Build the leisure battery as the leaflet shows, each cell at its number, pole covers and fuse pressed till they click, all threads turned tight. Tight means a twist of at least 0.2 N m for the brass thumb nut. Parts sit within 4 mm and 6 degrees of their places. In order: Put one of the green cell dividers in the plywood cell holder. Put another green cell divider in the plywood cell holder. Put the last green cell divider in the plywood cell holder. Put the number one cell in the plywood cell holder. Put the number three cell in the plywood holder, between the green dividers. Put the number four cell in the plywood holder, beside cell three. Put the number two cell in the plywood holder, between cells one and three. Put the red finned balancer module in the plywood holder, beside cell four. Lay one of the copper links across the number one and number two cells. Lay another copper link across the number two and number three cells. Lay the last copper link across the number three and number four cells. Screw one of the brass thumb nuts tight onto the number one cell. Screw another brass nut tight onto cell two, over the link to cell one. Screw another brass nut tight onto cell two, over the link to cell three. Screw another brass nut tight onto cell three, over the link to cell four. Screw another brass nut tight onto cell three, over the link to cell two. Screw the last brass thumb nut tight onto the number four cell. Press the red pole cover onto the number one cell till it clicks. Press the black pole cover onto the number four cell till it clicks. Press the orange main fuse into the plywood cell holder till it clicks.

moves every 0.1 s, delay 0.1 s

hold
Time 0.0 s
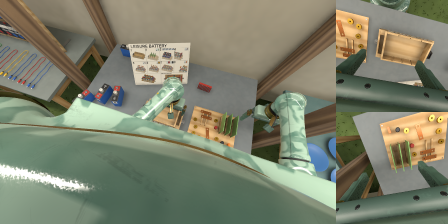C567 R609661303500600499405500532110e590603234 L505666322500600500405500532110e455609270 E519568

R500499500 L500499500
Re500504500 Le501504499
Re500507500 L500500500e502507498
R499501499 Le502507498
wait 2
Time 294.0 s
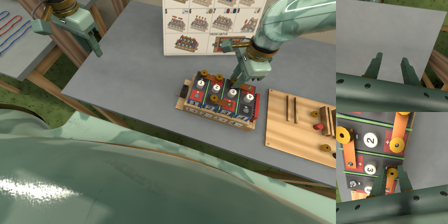C567 R560599322500600500500500600025e601506276 L438584340500600500410500544043e379533300 E519568

R500499500500507500500
hold
hold
R500499500500500500511
hold
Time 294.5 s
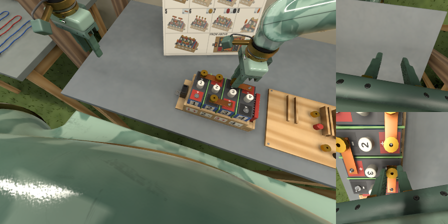C567 R560599322500600500511500599024e600504277 L438584340500600500410500544043e379533300 E519568

hold
R500500499
R500499499
R500495499
R501489499
R502478499500498500500
R506470498500494500500
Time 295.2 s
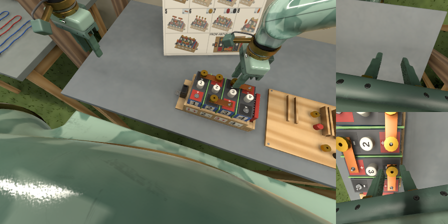C567 R560597322500600500512500599034e600503276 L438584340500600500410500544043e379533300 E519568

R520473494500484500500
R536480490500473500500
R548489488500464500500e542519468
R553496487500459500500e543529466
R556501486500457500500e538529464
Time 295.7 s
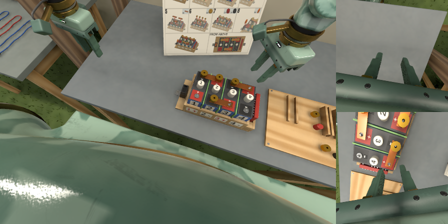C567 R574585318499600500474499597034e613502264 L438584340500600500410500544043e379533300 E519568

R555505485500457499500
R554510485500457499500
R555514486500457499500
R554516487500458500500
R553518487500459500500
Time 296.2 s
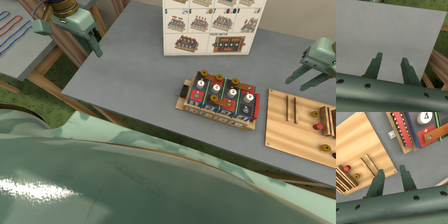C567 R604589311500600501413499549034e629517245 L438584340500600500410500544043e379533300 E519568

R552520487500459499500
R551522486500459499500
R551523487500460499500
R548523488500462499500
R542523489500467499500
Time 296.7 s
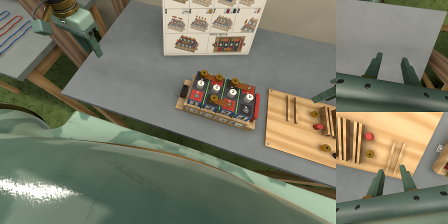C567 R632600303499600500403499476034e634529233 L438584340500600500410500544043e378533300 E519568

R533523492501474500500
R520519496501484500500
R508514498500492499500
R501506500
hold
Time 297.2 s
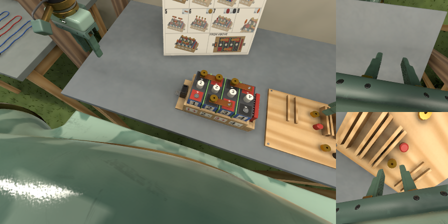C567 R647611299500600499420499440034e635535232 L438584340500600500410500544043e378533300 E519568

hold
R500504501501500500500
R499509501e500501504
R499515500e499501504
R499519501
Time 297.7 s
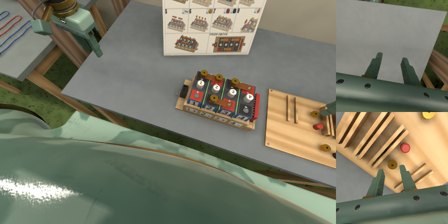C567 R647613300500600500420500439034e635535232 L438584340500600500410500544043e378533300 E519568

R499520500
R499517500
R500510500
R500505500
R500502500
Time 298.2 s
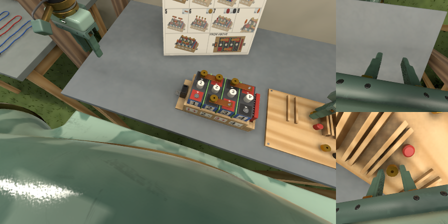C567 R647622300500600500420500439034e634538235 L438584340500600500410500544043e378533300 E519568

hold
R500500499
R500500499500500500466
hold
hold
hold
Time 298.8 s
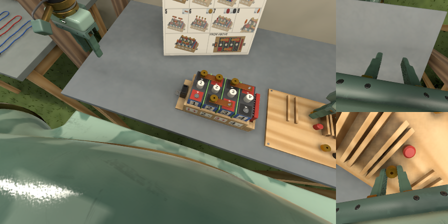C567 R647623300500600500420500439023e634539235 L438584340500600500410500544043e379533300 E519568

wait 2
R499494500
R499487500
R496477499500496500500
R491469499500489500500
R480467499500477500500
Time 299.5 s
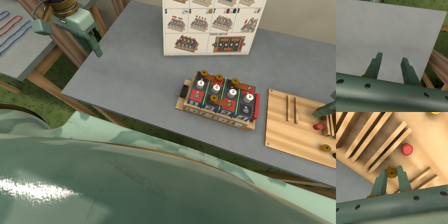C567 R646618300500600500422500438023e634537233 L438584340500600500410500544043e378533300 E519568

R468470500500464500500
R461474500500455500500
R458477500499451500500
R457479500499450500500e500492502
R456480500500450500500e499491505
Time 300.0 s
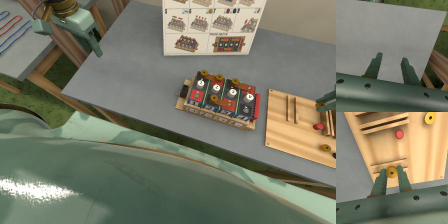C567 R630603300501600501477501403023e635533229 L438584340500600500410500544043e379533300 E519568

R456481500499451501500
R457481500499450501500
R457483499500450500500
R457483500500450500500
R456485500499450500500
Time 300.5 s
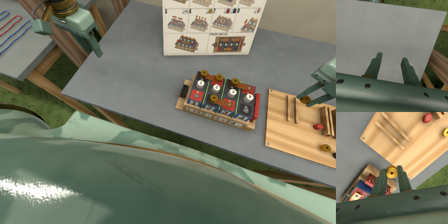C567 R606593300501600501564500423023e634529234 L438584340500600500410500544043e379533300 E519568

R456486500499450500500
R457488499500451501500
R457489499500451501500e492496523
R458491500500451500500
R457493500499451500500
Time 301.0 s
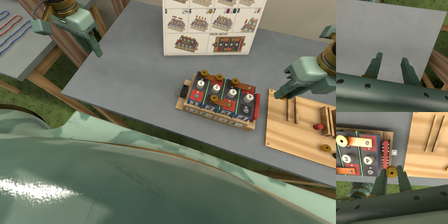C567 R583586300500600501600500506023e630528246 L438584340500600500410500544043e379533300 E519568

R457496500499451501500
R457498500500451501500
R460502500500453501500
R463507500500457500500
R474517500500469500500
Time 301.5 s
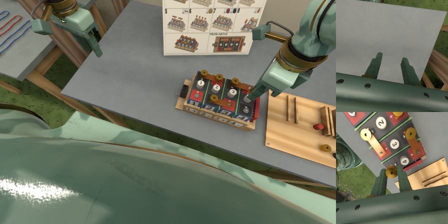C567 R560584301500600500557500582023e622530262 L438584340500600500410500544043e379533300 E519568

R485524499500483501500
R495521499500493501500
R499513499
hold
R500501500
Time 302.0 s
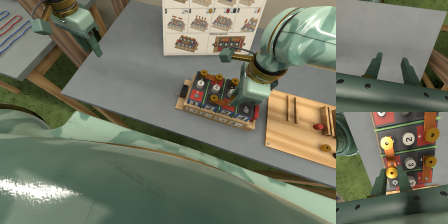C567 R553593301500600500528500596023e617539268 L438584340500600500410500544043e378533300 E519568

hold
hold
R500502499
R501504499
R501506499501500500500
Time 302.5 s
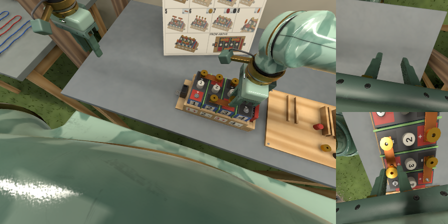C567 R553595301500600500528500596023e617540268 L438584340500600500410500544043e379533300 E519568

R501507499
R501507499
R500506499
R500505500
R500503500
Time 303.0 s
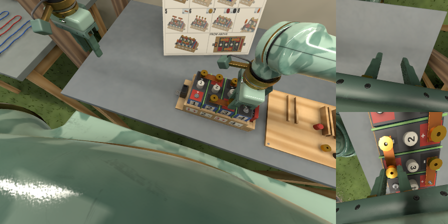C567 R553598300500600501528499596023e617543267 L438584340500600500410500544043e379533300 E519568

hold
hold
R500501499500516500500
R500501499500534500500
R500501499500546500500
R500501499500552500500
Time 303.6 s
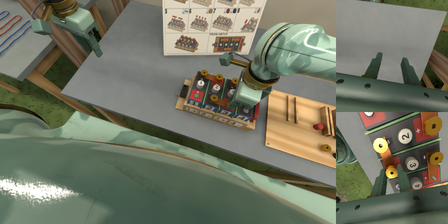C567 R553599300500600500550500587023e617542267 L438584340500600500410500544043e379533300 E519568

R500501500500556501500
R499501500500557501500
R499501500500557500500
R499501500500556500500
R499501500500556500500
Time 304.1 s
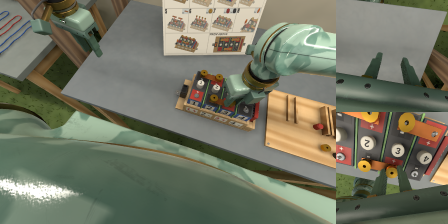C567 R553599301500600500600500504023e617535268 L438584340500600500410500544043e379533301 E519568

R499501500500556500500
R500501500500557501500
R500501500500557501500
R500501500500557500500
R500501500500556500500
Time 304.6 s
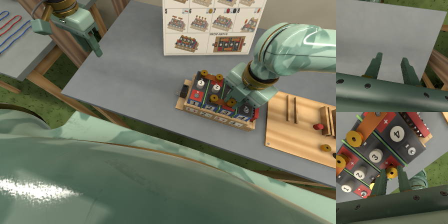C567 R553599301500600500554500416023e616528269 L438584340500600500410500544043e379533300 E519568

R500501500500556500500
R500501500500556500500
R500501500500557500500
R500501500500556500500
R500501500500557500500
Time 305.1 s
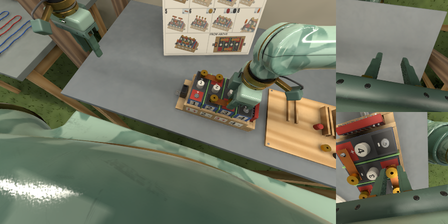C567 R553599301500600500456501410023e614520270 L438584340500600500410500544043e379533300 E519568

R500501500500556501500
R500501500500556501500
R500501500500557500500
R500501500500557500500
R500501500500556500500
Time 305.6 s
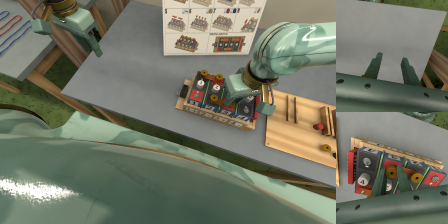C567 R553599301500600500400500493023e611512271 L438584340500600500410500544043e378533300 E519568

R500501500500556500500
R500501500500557500500
R500501499500556500500
R500501499500554500500
R500501500500545500500
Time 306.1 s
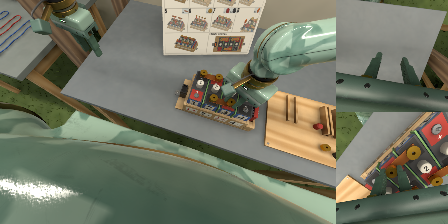C567 R553599301500600500444500583023e606504272 L438584340500600500410500544043e379533300 E519568

R500501500500533500500
R500501500500517500500
R500501500500506500500
hold
hold
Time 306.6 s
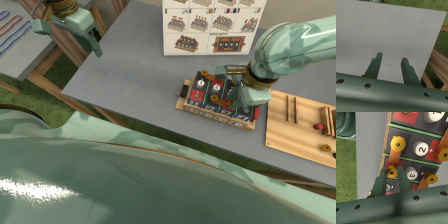C567 R553599301500600500490500600023e603500272 L438584340500600500410500544043e379533300 E519568

R500501500500500500511
hold
hold
hold
R499499499500491500500
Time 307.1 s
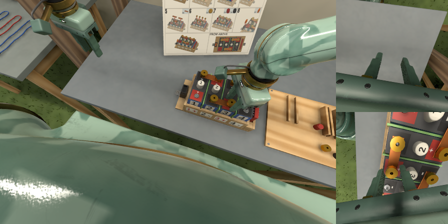C567 R553599301500600500491500600034e603500272 L438584340500600500410500544043e379533300 E519568

R499499500500475500500
R500500500500461500500
R501500500500451500500
R500500499500446500500
R500499499500444501500
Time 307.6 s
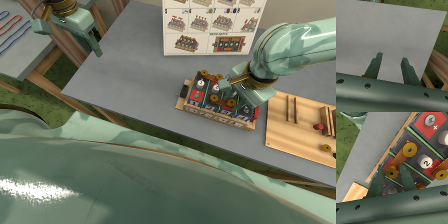C567 R553599301500600500442500582034e606504272 L438584340500600500410500544043e379533300 E519568

R500499499500444500500
R500500500500444500500
R499500500500444500500
R500500500500444500500
R500500499500444500500
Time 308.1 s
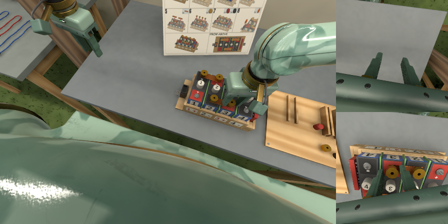C567 R553599301500600500400500492034e611513271 L438584340500600500410500544043e379533300 E519568

R500500499500444500500
R500499499501444500500
R500499500501444500500
R500500500500443500500
R500500500500443499500
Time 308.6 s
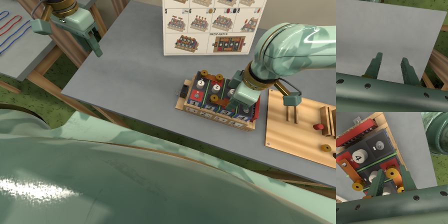C567 R553599301500600501457500410034e614520270 L438584340500600500410500544043e379533300 E519568

R500500500500445500500
R500500499500444500500
R500499499500444500500
R500499499501444500500
R499500500501444500500
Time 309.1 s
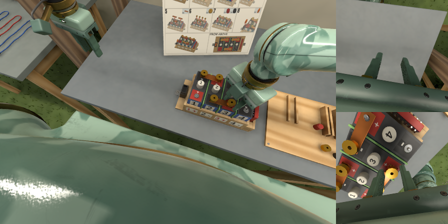C567 R553599301500600500556500417034e616527269 L438584340500600500410500544043e378533300 E519568

R500500500500444500500
R500500500500444500500
R500500499500443500500
R500499499500444500500
R500499500501444500500
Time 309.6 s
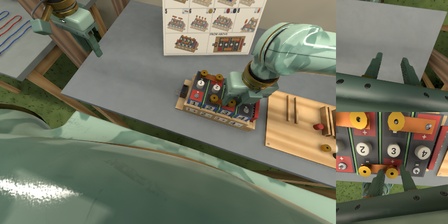C567 R553599301500600500600500506034e617535268 L438584340500600500410500544043e379533300 E519568

R500500500501450500500
R500500499500461500500
R500500499500476500466
R500499500500489500500
hold
